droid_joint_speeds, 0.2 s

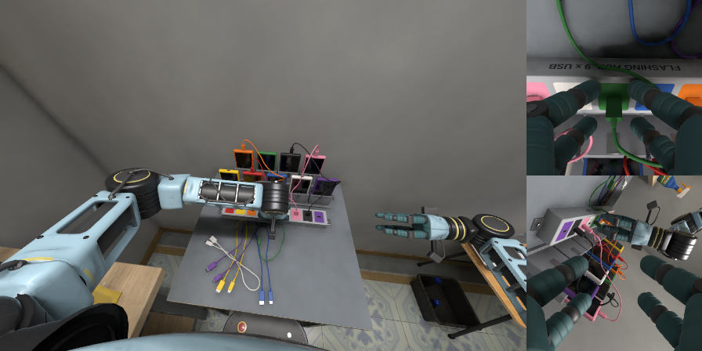R joints -2 54 1 80 132 -92 -134, 410 -310 150, 9 97 -21, -58 22 78, 41, tips 19 -29 131, 19 29 131, -19 29 131, -19 -29 131. L joints 69 21 -94 104 46 -83 -2, 454 12 63, 37 1 -93, -2 100 0, 20, tips 19 18 131, 19 -18 131, -19 -23 132, -19 23 132. Torso joints 742. Base. Camera 132 8 620, 66 9 -75, 13 -99 0

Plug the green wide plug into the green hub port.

[0.00, 0.00, 0.00, 0.00, 0.00, 0.00, 0.00, 0.63, 0.000, 0.000, 0.000, 0.000, 0.000, 0.000, 0.000, 0.000, 0.000, 0.000, 0.000, 0.000, 0.01, 0.05, -0.02, 0.39, -0.05, -0.23, 0.20, 0.88, 0.000, -0.025, -0.010, 0.000, 0.038, -0.012, 0.000, 0.028, -0.009, 0.000, -0.029, -0.009, 0.001, 0.000, 0.000, 0.00]
